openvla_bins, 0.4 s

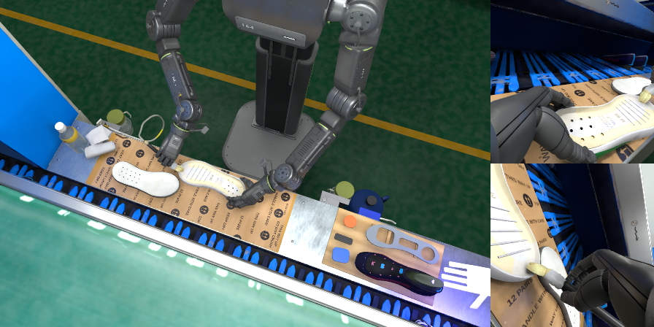R -269 -13 1278, -49 41 77, -17 82 -55, 10, tips 13 29 104, 18 53 105, 4 50 105, -11 47 102, -23 48 92. L -33 90 1280, -64 -12 75, 51 -80 31, 70, tips 14 2 104, 18 -80 106, 4 -81 105, -10 -80 102, -23 -79 90. Base. Camera 1252, -2 -36 -93

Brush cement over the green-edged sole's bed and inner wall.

134 142 123 127 132 131 0 128 128 128 128 129 129 128 128 128 128 128 128 128 128 128 128 128 128 128 128 128 175 128 128 128 128 128 128 128 128 128 127 128 128 128 127 128 128 128 128
